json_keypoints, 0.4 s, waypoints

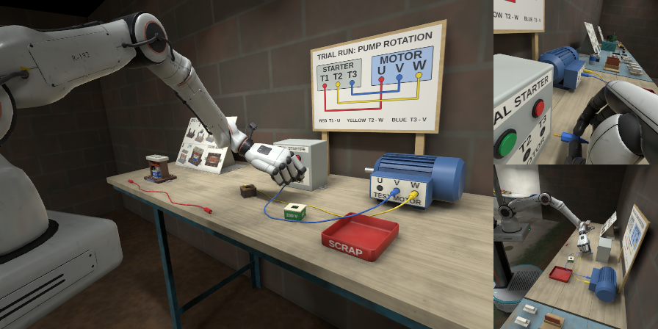R 804 -210 827, 41 -33 -85, -35 -92 18, 0, tips 24 52 154, 26 81 156, 9 64 89, -14 61 80, -31 59 72. Base. Camera -79 -462 1111, 88 42 -22, 42 -90 -8
{"arm": {"points": [754.7, -171.2, 929.3, 807.1, -201.1, 825.1, 800.0, -219.5, 828.7], "thumb": [24.2, 52.2, 154.1], "index": [25.8, 80.9, 156.0], "middle": [9.3, 63.9, 88.6], "ring": [-14.3, 61.0, 79.6], "little": [-31.0, 59.1, 72.3]}, "base": [0.0, 0.0, 0.000]}

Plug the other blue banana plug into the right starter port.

{"arm": {"points": [766.3, -168.1, 927.8, 821.0, -201.7, 825.9, 813.0, -219.6, 829.5], "thumb": [25.3, 58.4, 151.1], "index": [26.8, 75.8, 154.0], "middle": [9.2, 63.9, 88.5], "ring": [-14.5, 61.4, 79.0], "little": [-30.2, 58.4, 72.4]}, "base": [0.2, -0.1, 0.000]}
